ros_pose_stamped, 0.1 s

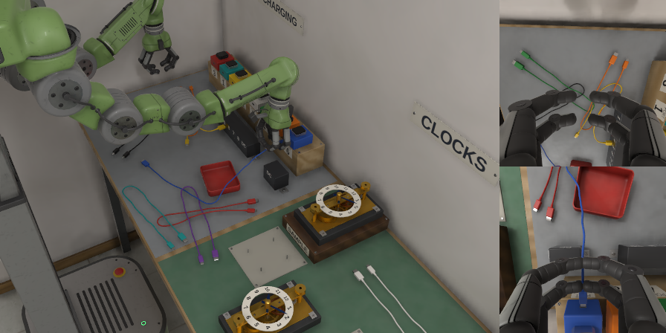R 623 -180 910, -14 0 -99, -1 100 0, 0, tips 18 -4 131, 18 5 131, -18 7 130, -18 -8 130. L 479 314 951, 0 0 -100, 100 0 0, 16, tips 18 16 131, 18 -16 131, -18 -16 131, -18 16 131. Base. Camera -36 -1227 1966, 36 64 -68, 87 -49 -1
right_pose: {position: {x: 0.6225, y: -0.1797, z: 0.9096}, orientation: {x: 0.003, y: -0.997, z: 0.000, w: 0.071}}
right_gripper: {position: 0.0000}
right_thumb: {thumb_x: 0.0184, thumb_y: -0.0038, thumb_z: 0.1306}
right_index: {index_x: 0.0184, index_y: 0.0051, index_z: 0.1307}
right_middle: {middle_x: -0.0184, middle_y: 0.0069, middle_z: 0.1299}
right_ring: {ring_x: -0.0184, ring_y: -0.0076, ring_z: 0.1299}
left_pose: {position: {x: 0.4786, y: 0.3136, z: 0.9505}, orientation: {x: -0.708, y: -0.706, z: -0.002, w: 0.001}}
left_gripper: {position: 0.0161}
left_thumb: {thumb_x: 0.0184, thumb_y: 0.0161, thumb_z: 0.1307}
left_index: {index_x: 0.0184, index_y: -0.0160, index_z: 0.1308}
left_middle: {middle_x: -0.0184, middle_y: -0.0162, middle_z: 0.1307}
left_ring: {ring_x: -0.0184, ring_y: 0.0160, ring_z: 0.1307}
base: {forward: 0.0000, left: 0.0000, turn_left: 0.000}

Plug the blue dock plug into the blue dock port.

right_pose: {position: {x: 0.6260, y: -0.1794, z: 0.9061}, orientation: {x: 0.003, y: -0.997, z: 0.000, w: 0.072}}
right_thumb: {thumb_x: 0.0184, thumb_y: 0.0191, thumb_z: 0.1086}
right_index: {index_x: 0.0184, index_y: -0.0290, index_z: 0.0968}
right_middle: {middle_x: -0.0184, middle_y: -0.0251, middle_z: 0.0989}
right_ring: {ring_x: -0.0184, ring_y: 0.0244, ring_z: 0.0989}
left_pose: {position: {x: 0.4789, y: 0.3136, z: 0.9503}, orientation: {x: -0.708, y: -0.706, z: -0.002, w: 0.001}}
left_gripper: {position: 0.0158}
left_thumb: {thumb_x: 0.0184, thumb_y: 0.0164, thumb_z: 0.1311}
left_index: {index_x: 0.0184, index_y: -0.0161, index_z: 0.1307}
left_middle: {middle_x: -0.0184, middle_y: -0.0164, middle_z: 0.1305}
left_ring: {ring_x: -0.0184, ring_y: 0.0157, ring_z: 0.1310}
base: {forward: -0.0001, left: 0.0000, turn_left: 0.000}
